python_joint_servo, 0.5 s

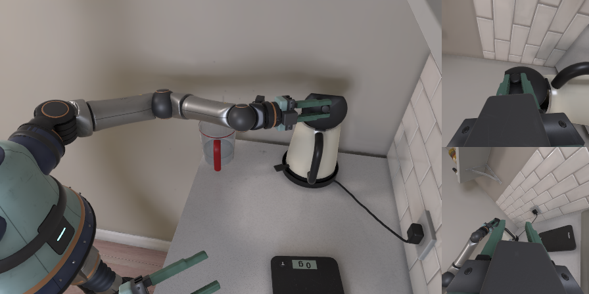R joints 35 46 -28 130 -149 34 -103, 513 -105 287, 80 60 8, 47 -53 -71, 44. L joints 75 43 -61 78 1 -59 -8, 725 392 292, 90 42 -8, 4 -25 -97, 23. Torso joints 368. Camera 598 -391 849, -14 72 -68, 98 18 -2
right.servo_j([0.606, 0.802, -0.484, 2.267, -2.595, 0.597, -1.796])
right.gripper.move(0.044)
left.servo_j([1.314, 0.748, -1.062, 1.369, 0.010, -1.026, -0.135])
left.gripper.move(0.023)
torso.move(0.368)

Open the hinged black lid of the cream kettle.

right.servo_j([0.605, 0.803, -0.483, 2.267, -2.596, 0.596, -1.796])
left.servo_j([1.310, 0.742, -1.076, 1.376, -0.030, -1.034, -0.139])
left.gripper.move(0.021)
